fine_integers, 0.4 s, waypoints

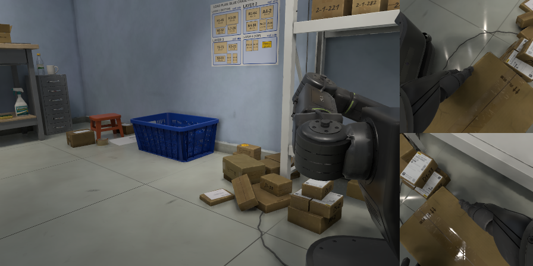R 539 -126 297, -51 59 -62, 59 -28 -75, 22, tips 58 74 73, 26 104 95, 5 111 101, -17 105 96, -37 88 83. L 475 -72 289, 60 -34 -72, 45 -60 66, 22, tips 57 -74 73, 26 -105 95, 5 -112 100, -17 -105 96, -37 -89 83. Base. Camera -511 307 673, 95 23 -22, 23 -97 -3
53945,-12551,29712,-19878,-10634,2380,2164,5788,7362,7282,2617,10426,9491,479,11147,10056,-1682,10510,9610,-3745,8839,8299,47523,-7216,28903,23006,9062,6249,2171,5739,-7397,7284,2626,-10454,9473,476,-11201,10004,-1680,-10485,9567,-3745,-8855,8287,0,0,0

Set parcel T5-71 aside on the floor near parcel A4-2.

53515,-12028,27335,-19664,-10430,2468,695,5813,7347,7281,2528,9661,9970,483,10604,10400,-1593,9756,9973,-3553,8359,8622,48099,-7478,26518,22787,8958,6298,665,5741,-7363,7291,2443,-9113,10096,393,-11209,10007,-1675,-10323,9656,-3441,-7940,8746,-12,-10,0
